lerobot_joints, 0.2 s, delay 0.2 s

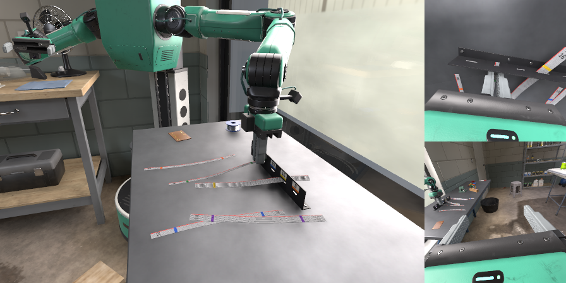R joints 52 56 -61 137 23 -27 -135, 512 -65 1110, 60 79 -10, 80 -60 9, 110. L joints 7 87 -19 79 -90 78 124, 445 734 882, -1 -1 -100, 71 70 -1, 6. Torso joints 636. Camera 983 912 1173, -79 -46 -41, -50 87 -1
{"right_j1.pos": 52.4, "right_j2.pos": 56.4, "right_j3.pos": -60.7, "right_j4.pos": 137.1, "right_j5.pos": 22.8, "right_j6.pos": -27.4, "right_j7.pos": -135.4, "right_grip.pos": 100, "left_j1.pos": 6.9, "left_j2.pos": 87.3, "left_j3.pos": -19.3, "left_j4.pos": 79.0, "left_j5.pos": -90.0, "left_j6.pos": 77.5, "left_j7.pos": 124.3, "left_grip.pos": 6, "t1.pos": 636.4}

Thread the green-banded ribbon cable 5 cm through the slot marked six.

{"right_j1.pos": 52.4, "right_j2.pos": 56.4, "right_j3.pos": -60.7, "right_j4.pos": 137.1, "right_j5.pos": 22.9, "right_j6.pos": -27.4, "right_j7.pos": -135.4, "right_grip.pos": 100, "left_j1.pos": 6.2, "left_j2.pos": 88.1, "left_j3.pos": -19.6, "left_j4.pos": 78.8, "left_j5.pos": -88.9, "left_j6.pos": 76.8, "left_j7.pos": 123.7, "left_grip.pos": 18, "t1.pos": 636.4}
